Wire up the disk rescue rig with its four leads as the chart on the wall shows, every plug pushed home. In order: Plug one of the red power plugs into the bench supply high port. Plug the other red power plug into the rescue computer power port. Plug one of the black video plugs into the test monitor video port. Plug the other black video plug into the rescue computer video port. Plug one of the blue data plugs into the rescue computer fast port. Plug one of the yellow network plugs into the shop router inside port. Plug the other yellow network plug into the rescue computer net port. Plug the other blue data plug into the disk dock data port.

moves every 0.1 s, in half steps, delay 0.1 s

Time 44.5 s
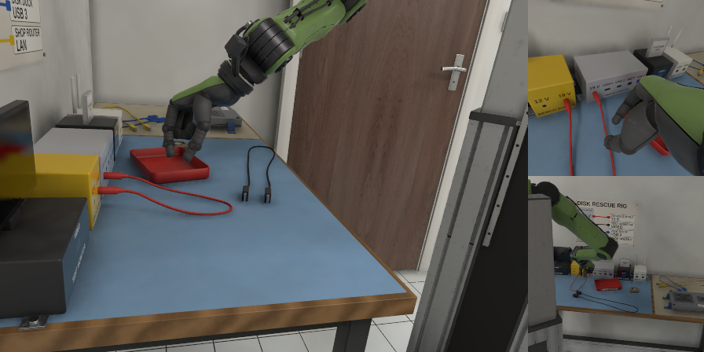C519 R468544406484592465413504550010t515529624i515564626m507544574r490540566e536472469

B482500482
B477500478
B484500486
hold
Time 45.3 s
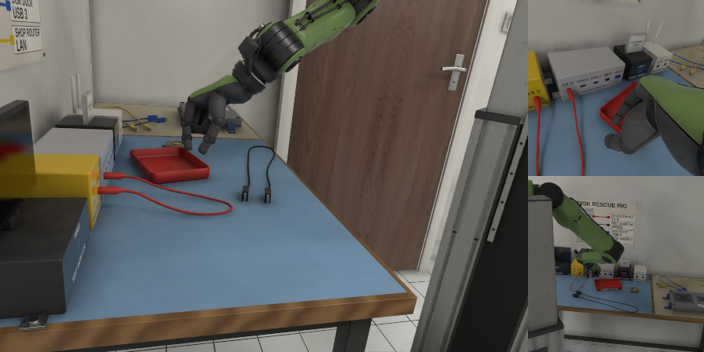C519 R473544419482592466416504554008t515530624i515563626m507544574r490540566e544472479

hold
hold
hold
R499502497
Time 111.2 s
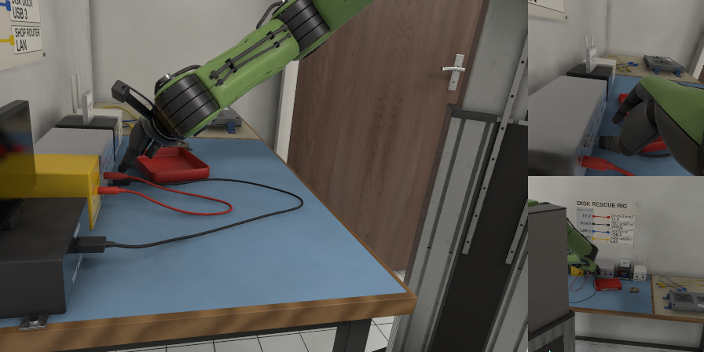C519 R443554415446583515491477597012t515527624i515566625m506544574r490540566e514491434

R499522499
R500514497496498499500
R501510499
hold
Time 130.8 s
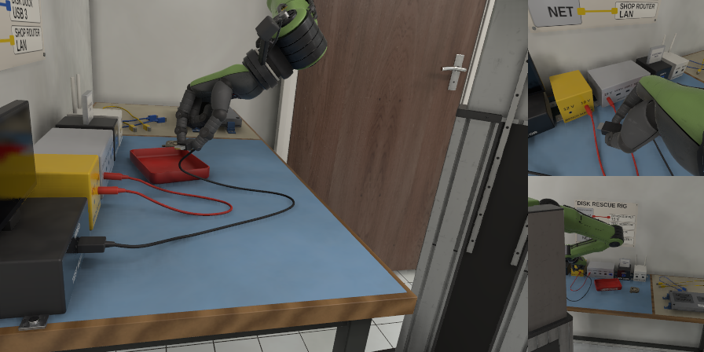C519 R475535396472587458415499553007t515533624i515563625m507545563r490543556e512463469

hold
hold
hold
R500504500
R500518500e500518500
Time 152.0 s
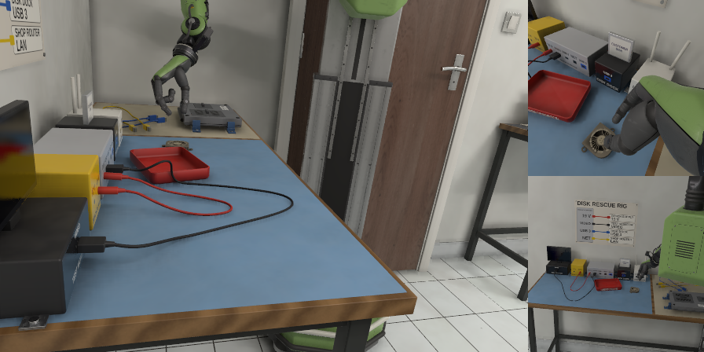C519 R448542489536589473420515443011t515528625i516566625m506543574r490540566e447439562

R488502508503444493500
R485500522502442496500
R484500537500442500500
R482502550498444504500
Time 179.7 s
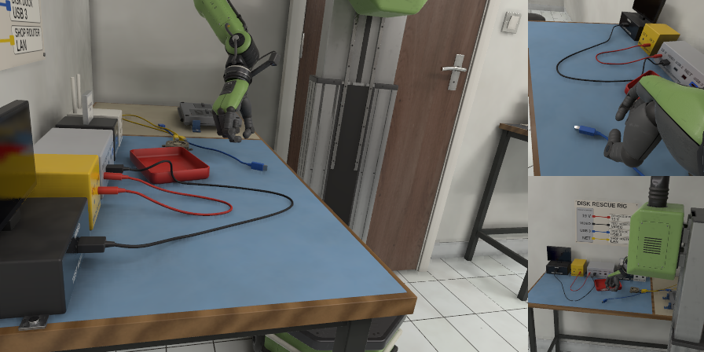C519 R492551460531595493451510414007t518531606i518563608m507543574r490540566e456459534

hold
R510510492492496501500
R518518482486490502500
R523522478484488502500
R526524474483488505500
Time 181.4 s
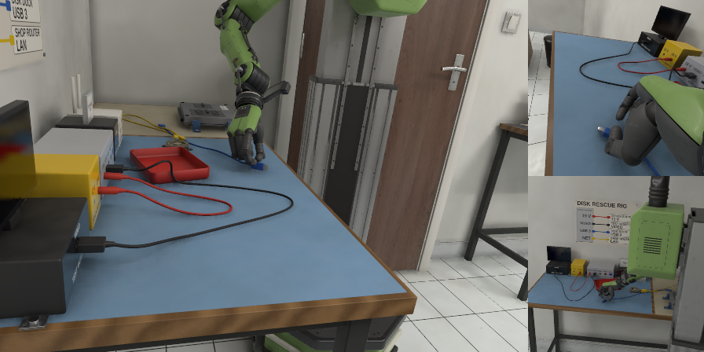C519 R501562454528594481463492407003t518535604i518563608m507543574r490540566e476485548

R505522522504500498500t498493505
R504522520t498491507
R501518513t497491507
R502504504t500500501
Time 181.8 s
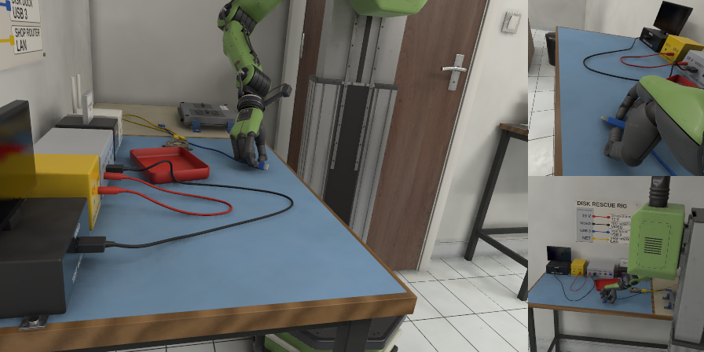C519 R502565458528594482463494407008t517530607i518563608m507543574r490540566e478486551

Rt501500500
hold
hold
Rt500503501i500495501
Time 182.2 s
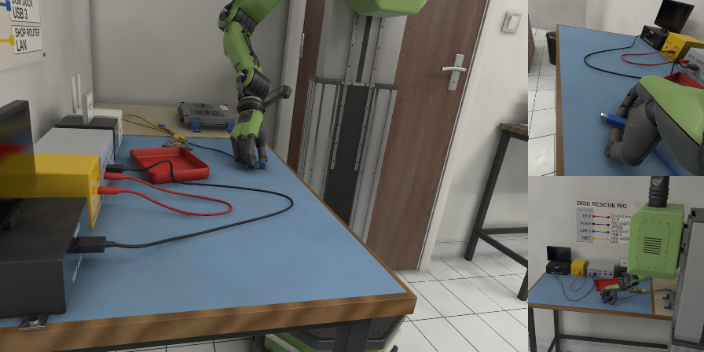C519 R502566459529594483464494407006t518532606i518563608m507543574r490540566e478486551

hold
Ri500495500
Rt500503500i501494499
Rt500503500i501494500
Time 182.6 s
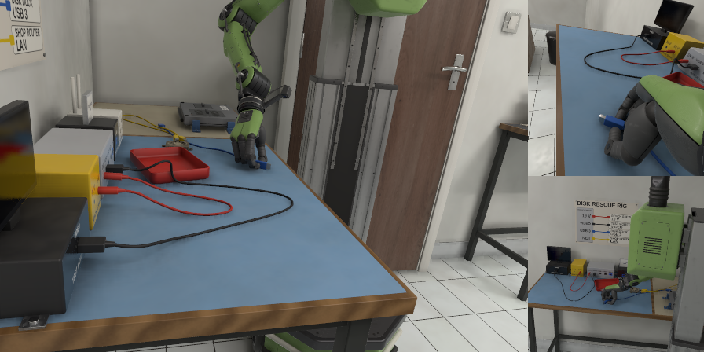C519 R502565459529594483463494407002t518533607i518559609m507543574r490540566e478486551

Ri501495500
Rt500500499i500499498
Rt500502498i501497497m500500498r500500498
Rt500505497i501495496m500500497r500500497
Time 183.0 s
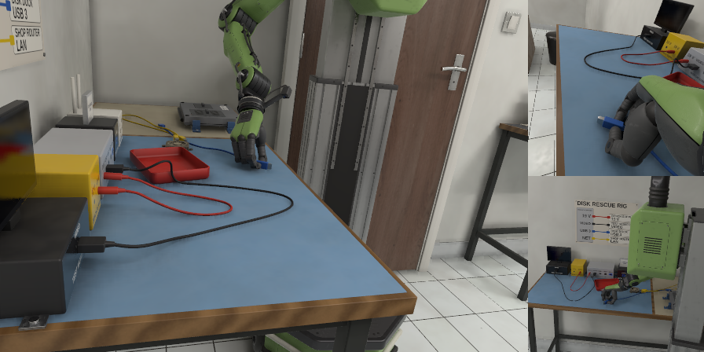C519 R502566459529594483463494407000t518534607i519555609m507543574r490540566e478486551

Rt500503499i501497498m500500497
Ri500497499m500500497r500500497
Rm500500497r500500497
Rm500500497
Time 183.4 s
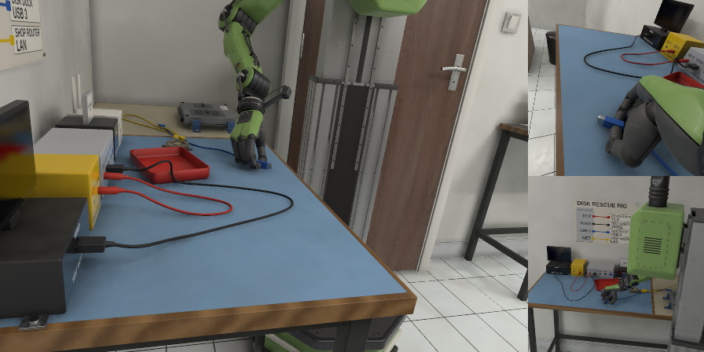C519 R502566459529594483463494407000t518535606i519555608m507543571r490540563e478486551

Rr500501498
hold
Rt500501500i500498499
Rt500501500i500499500r500499501
Rt500499500i500501500m500500501
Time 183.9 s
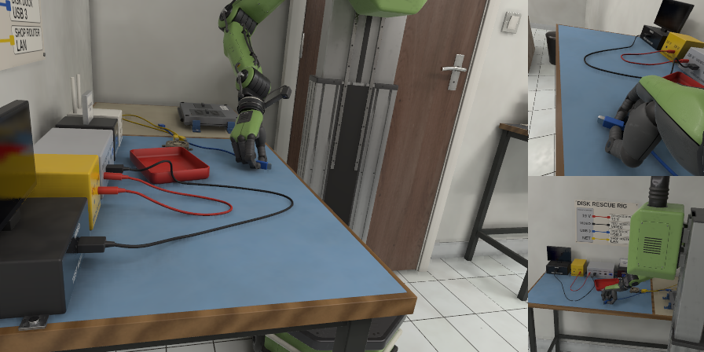C519 R502566459529594483463494407000t518535606i519555608m507543568r490541560e478486551

Rt500497500i500503500
Rt500495501i500504499
Rt500493500i499509499m500500501r500500501
Rt499489502i499509499m500500503r500500503
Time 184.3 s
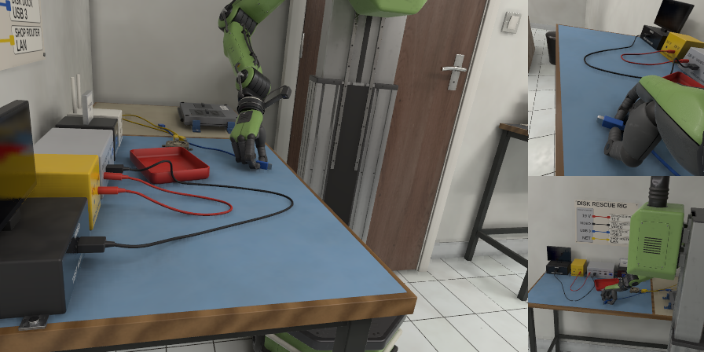C519 R502566458529594483463494407004t518532606i519559608m507543569r490540561e478486551

Rt499490502i499507500m500500504r500500504
Rt498492501m500500504
Rr500500502
hold
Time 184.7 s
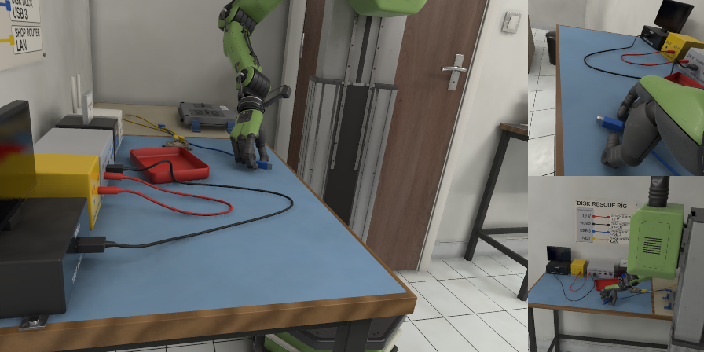C519 R502565458529594483463494407017t518523606i517567608m507543573r490540565e478486551

Rr500500501
hold
Rt499499500
Rt498499500m499500501
Rt498500500
R498500501t499500501i500497500
R494480502502500499500t500508501i500496500
R486458503506498500500t500501500i500498499m500501499
R474444511511496500500t501504499i501495498m501500497r500500497
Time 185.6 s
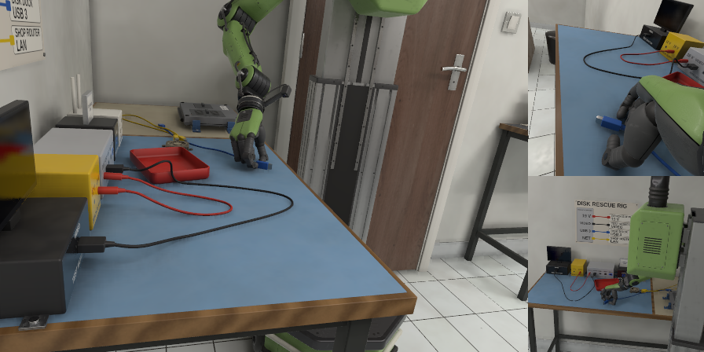C519 R502564459529594483463495407015t516524606i517565608m506543574r490540566e476484551

R466444516517498500500t501500500i500498500m500501500r500501500
R469456515519500503500t501503501m500500501r500500501
R478468509517502506500t500504500
R490482506t500501500i500499500
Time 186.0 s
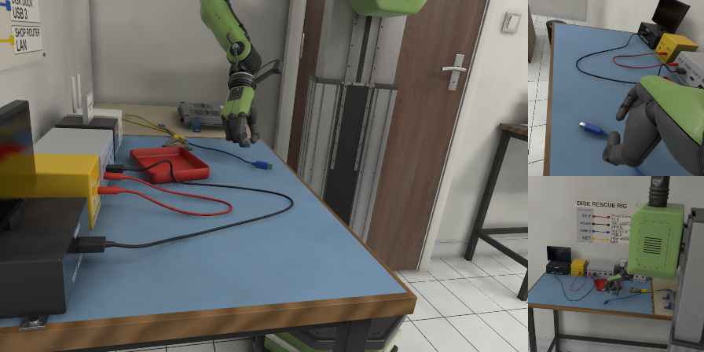C519 R496553462529596494465505407011t518527606i518562607m506543573r490541565e459463539

Rt500502499i501497499m500500499r500500499
Rt500499500i500499500m500500501r500500499
Rt500503499i500498499m500501500
Rt500501501i499502501m500500501r500500501
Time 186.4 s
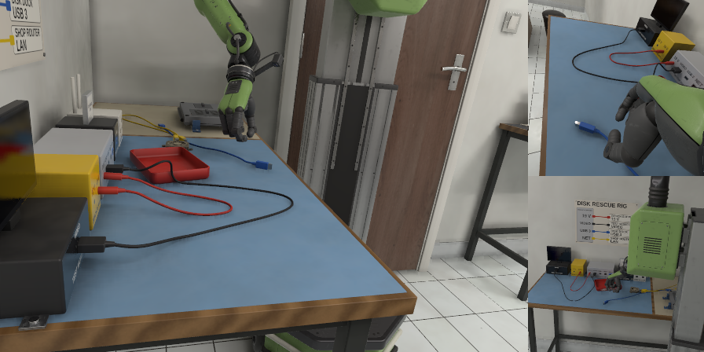C519 R494551463527596498464508407007t518530606i518561607m506543573r490540566e456457534

R500500500500502500500
Ri499503502
R500500500t500494507i498509510
Rt501481516i497524517
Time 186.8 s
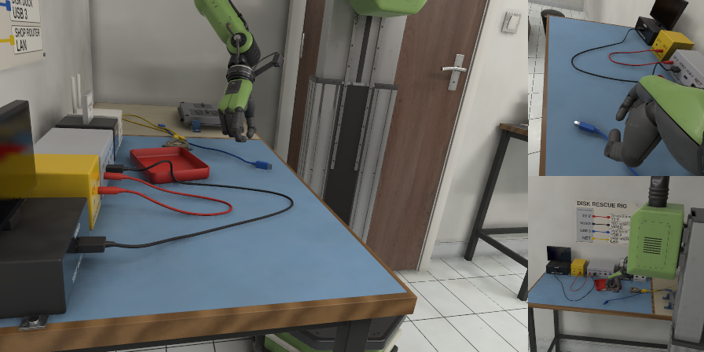C519 R494551463527596498463509408007t518531607i517564609m506543574r490540566e456458534

Rt499468517i496536514
Rt499466510i500532505
Rt499479502
Rt498488498
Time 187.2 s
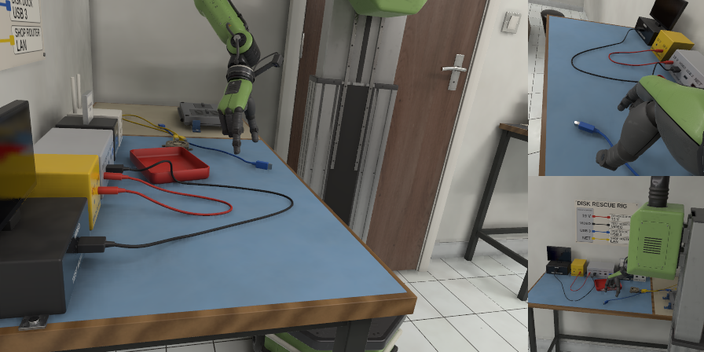C519 R494551463527596498463509408056t517501625i514600625m506543574r490540566e456458534

Rt498494498
Ri500502499
hold
hold
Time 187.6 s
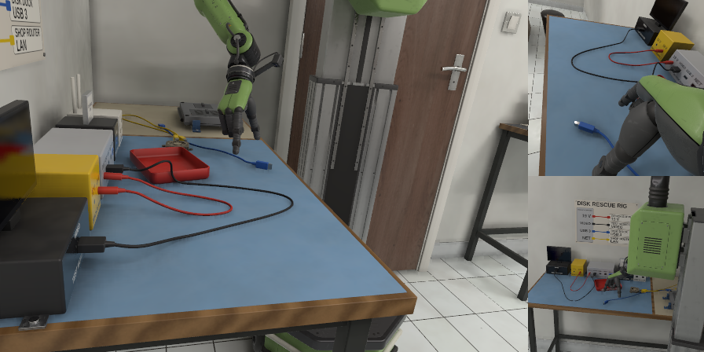C519 R494551463527596498463509408070t515489623i515604624m506543574r490540566e456458534

hold
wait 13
R505486481496492495500t500511502i500495501
R508478460493484488500t500518502i500489501
R492486458495486478500t500517501i500490500
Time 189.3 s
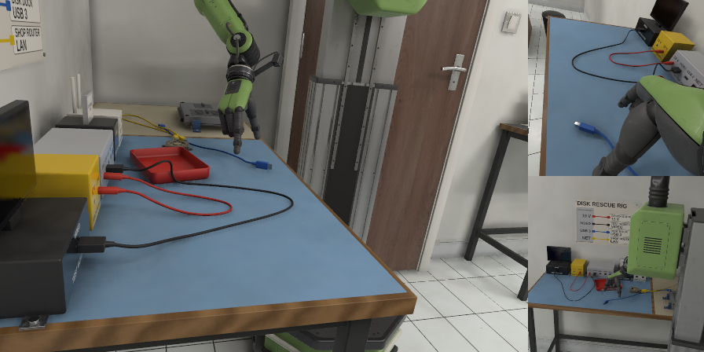C519 R495549460530596497467508406062t515493624i515597626m506543574r490540566e454455530

R474496467499492470500t500512500
R468500480501496471500t500512500i500494499
R473500492502498478500t500514500i500490500
R486500497t500513500i500489500
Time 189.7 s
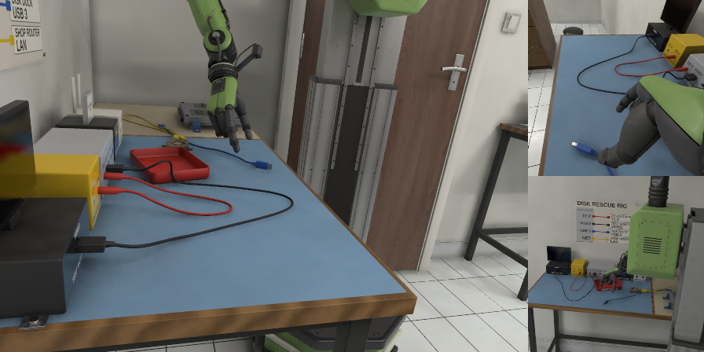C519 R491548454546589499474512404042t515509624i515589626m506543574r490540566e452449523

Rt500510500i500489500
Rt500508500i500488500
Rt500508500i500487500
R500500500t500509500i500487500
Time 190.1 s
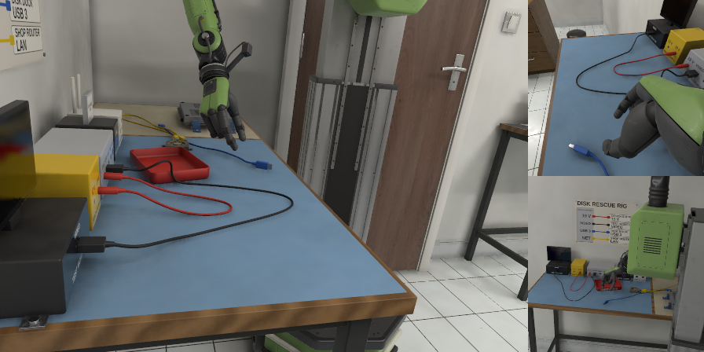C519 R489548454550587499475513404020t515523625i515574626m506543574r490540566e452449522

Rt500503499i500495499r500500499
Rt500502500i500496500
Rt500501499i500496499 B494500508
Rt501506499i501492498m500500498r500500499 B481500524
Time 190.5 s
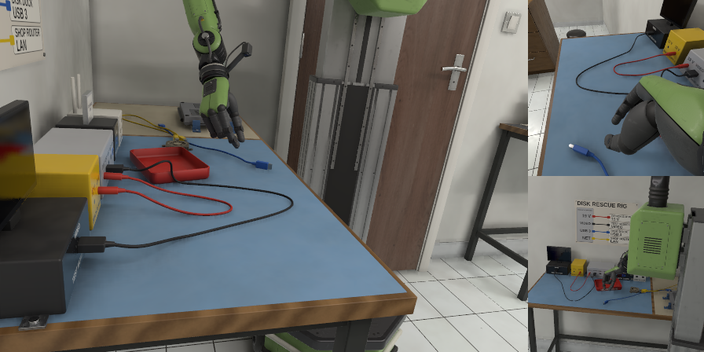C519 R490548454550587499475513404008t515530624i516563626m506543574r490540566e452449522

Rt500499500i500499500m500501500r500500501 B468499541
R502496506t500502500i500497500r500501500 B459498551
Rt499498501i499503501m500500501r500500501 B458498553
Rt500502500i500498500 B463499546
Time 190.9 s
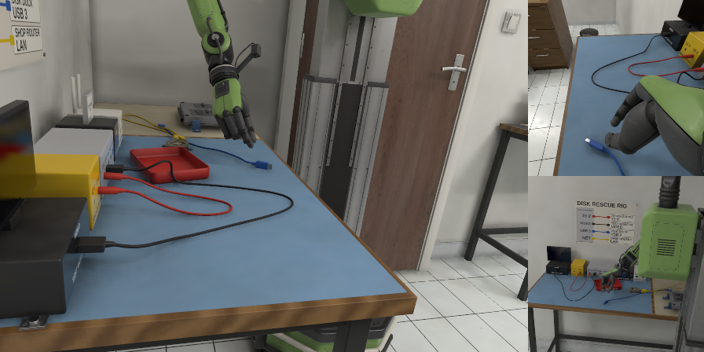C519 R498548456549587505485513402005t515532624i516560625m506544574r490540566e453449520

Rt500500501i500503500 B475499531
B489500514
R499502496
hold
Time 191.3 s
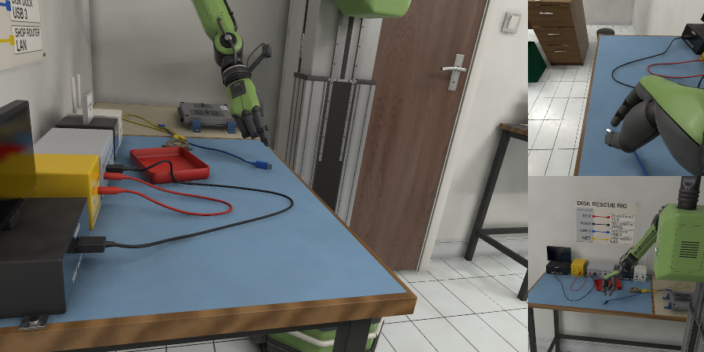C519 R504548461549587509495513401005t515532625i516560625m506544574r490540566e454449520

hold
Rt500500499
hold
hold
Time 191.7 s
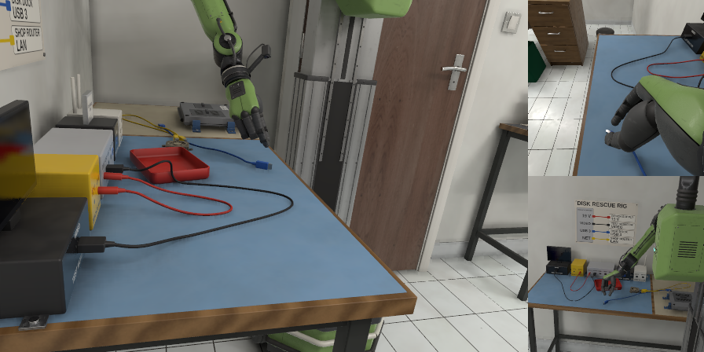C519 R504548460549587509495513401005t515532625i516561625m506544574r490540566e454449520

hold
hold
hold
R498500500500500498500
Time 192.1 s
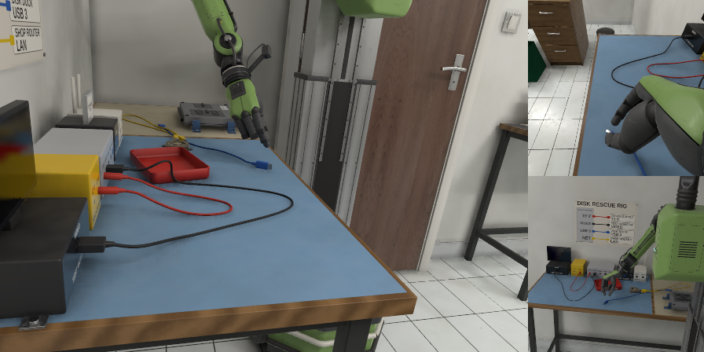C519 R504548460549587509495513401005t515532624i516561625m506544574r490540566e454449519

R489500496503502491500
R475500494505504483500
R455502496509508474500
R437502501511512470500
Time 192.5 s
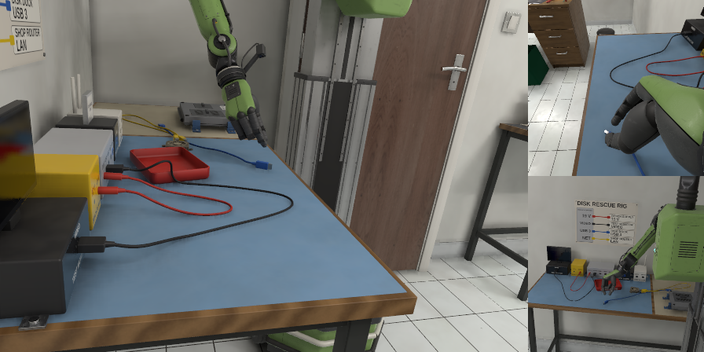C519 R502548460554583510495516401005t515532624i516561625m506544574r490540566e454449519

R436504507510514476500
R447506512507514482500
R471504507
R490502502502504498500
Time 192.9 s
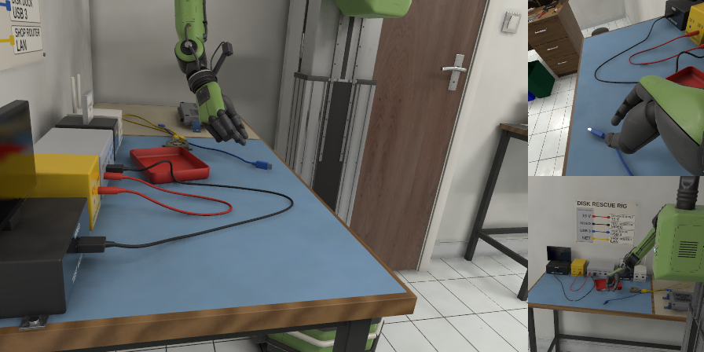C519 R490549461569571509489524403005t515532624i516561625m506544574r490540566e454451523

hold
hold
R515508495495504505500
R529514491492508510500
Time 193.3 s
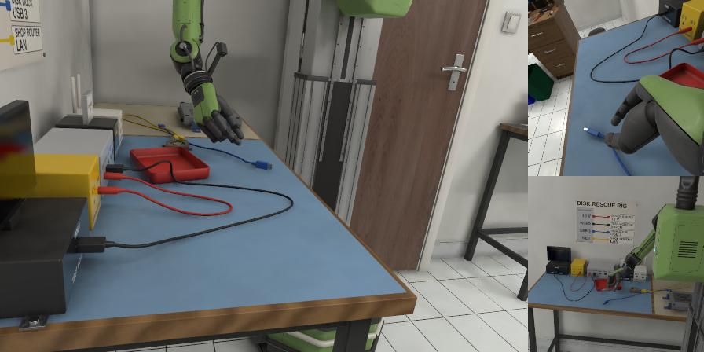C519 R489549461570571509487524404005t515532624i516561625m506544574r490540566e454452523

R535514490490512512500
R531512490492512512500
R529512491492514512500
R529512491492514512500
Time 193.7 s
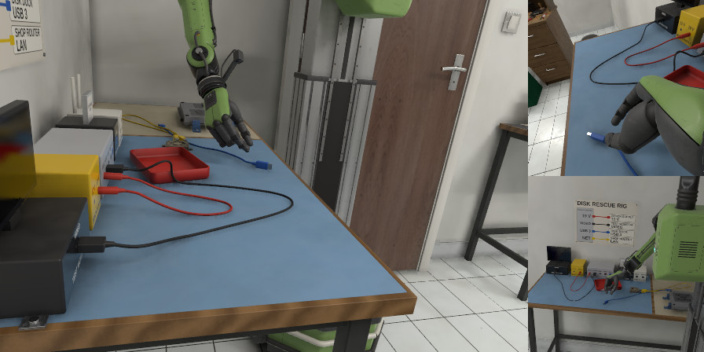C519 R495552459565576499479517404005t515532624i516561625m506544574r490540566e455457528

R527512491492514512500
R525514491494514509500
R517518495493512505500
R508520499492508503500
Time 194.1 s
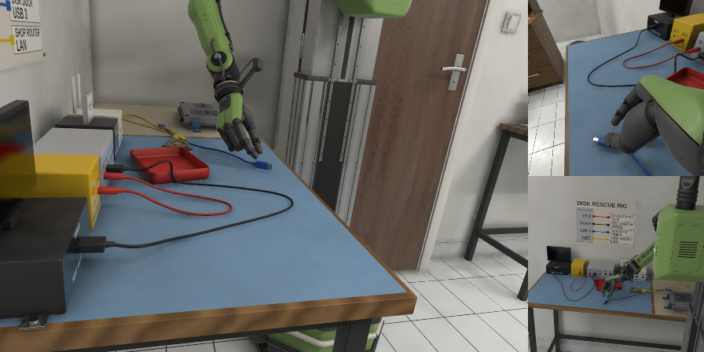C519 R500555456558581489468510406005t515532624i516561625m506544574r490540566e458465534

R500516502
R500512502498502500500
R501508504
R501506506t498499501
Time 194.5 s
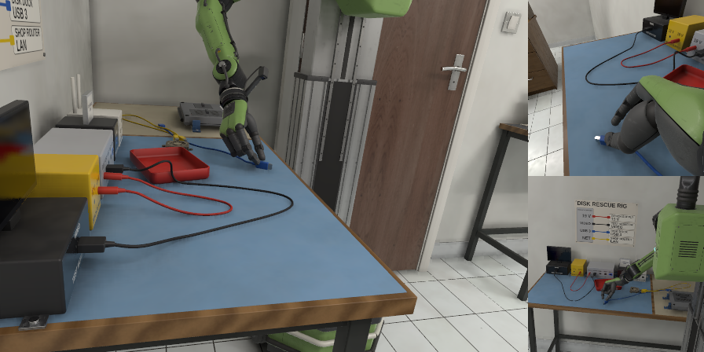C519 R501558456557581484464506407004t517533624i516561625m506544574r490540566e461472539

R501504508
R504504509502498500500t495497501
R504506511t495496501
R504508509t494496501
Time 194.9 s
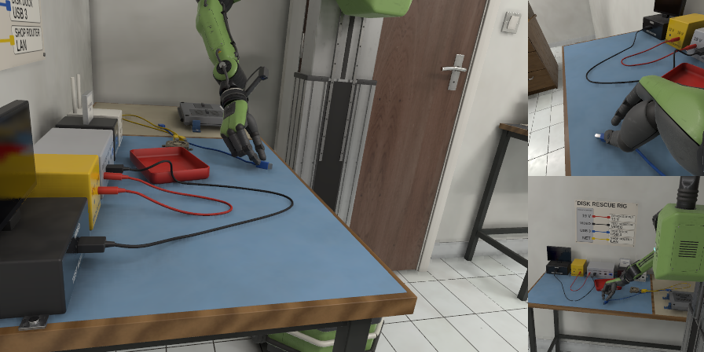C519 R502558457557581484465507407003t518534624i516561625m506544574r490540566e461471539

R502508510
R502508510
R502510510t497501500
R504510509t499502499
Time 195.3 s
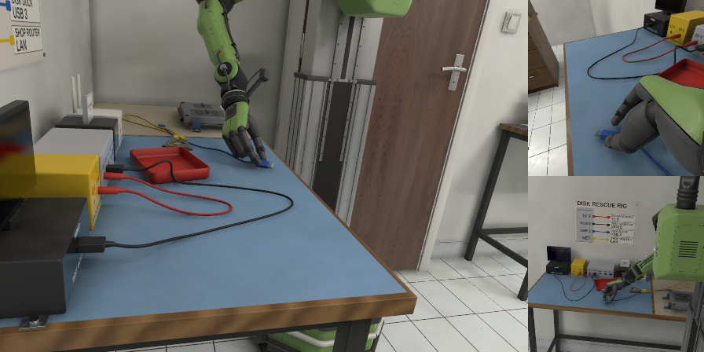C519 R502560460557581485465508407008t513530625i516561625m506544574r490540566e462473542

R504506511502500500500t501502499
R504502511t502502499
Rt503501500
hold
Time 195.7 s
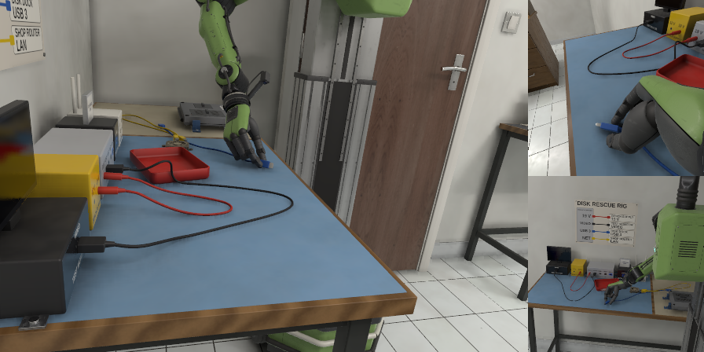C519 R503561462557581486465508407006t513532624i516562625m506544574r490540566e462473543

hold
R496480501508496499500t500493500i499506500
R488462500514492498500
R469458499521486494500
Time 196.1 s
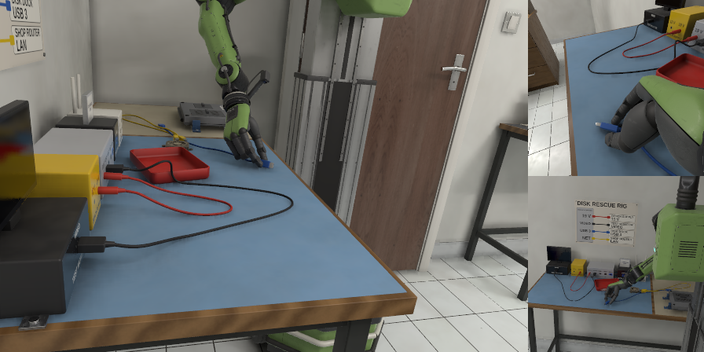C519 R502558462558581490467512406010t515529624i516564625m506544574r490540566e458466537

R455466500524482487500t500498500
R455474500517480481500i500501500
R460478503508482476500
R467480506500486480500
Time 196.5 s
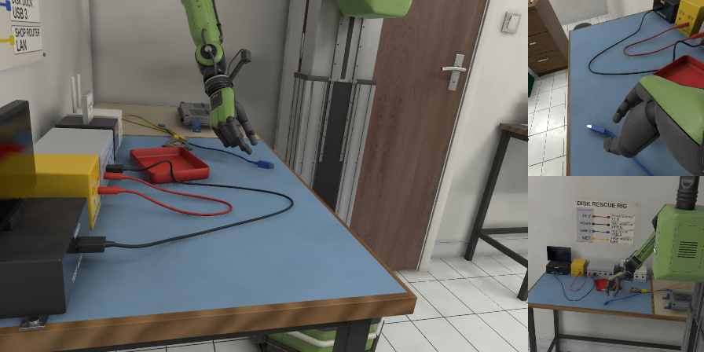C519 R495552463565576506479526406015t515525624i515567625m506544574r490540566e454452525

R475484507498490486500
R487492504499496492500
hold
hold
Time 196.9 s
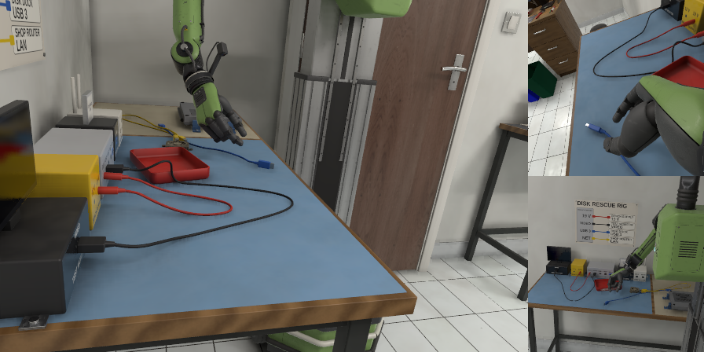C519 R490549464572568511489528405015t515525624i515568625m506544574r490540566e454451524

hold
hold
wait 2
R502498500
hold
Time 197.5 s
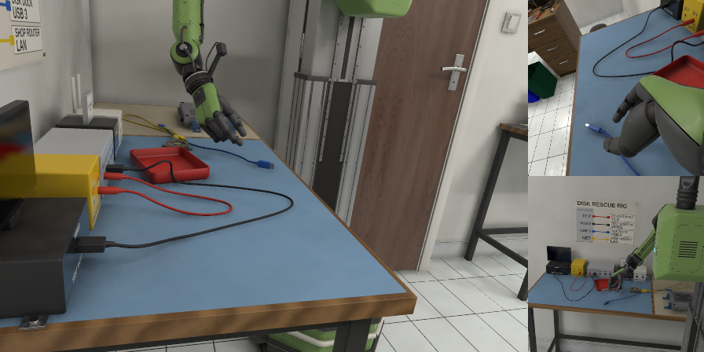C519 R490549464572568511489528405015t515525624i515568625m506544574r490540566e454451524

hold
R500500500
hold
Rt500499500i499502501
Rt500491502i499512502
Rt500478502i499525502
Rt500468499i500531498
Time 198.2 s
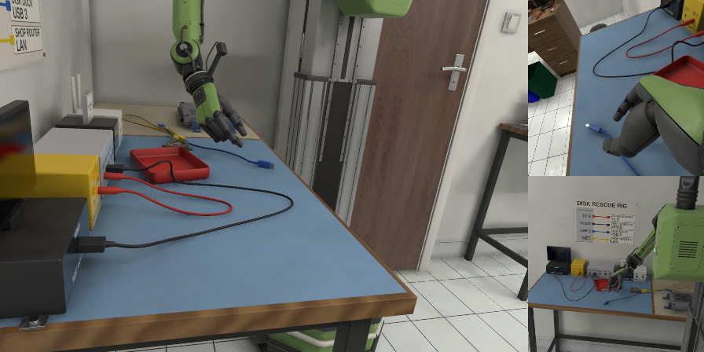C519 R490549464572568511489528405024t514521626i515575627m506544574r490540566e454451524

Rt501471497i501525496
hold
hold
hold
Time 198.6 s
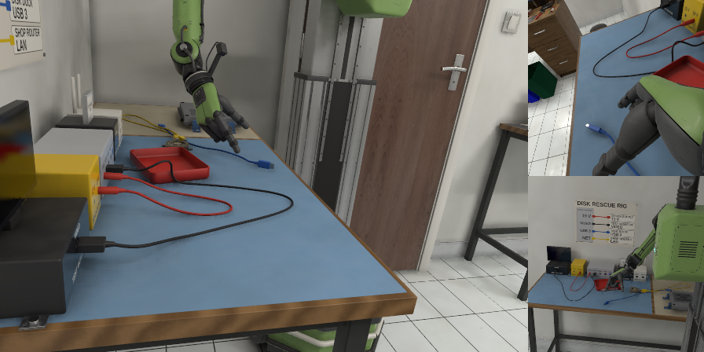C519 R490549464572568511489528405069t515488623i515601625m506544574r490540566e454451524

hold
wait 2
R519508503490490514500t500508501i500497500
R534514506484480525500t500516501i500489500
R527510505487484521500t500515499
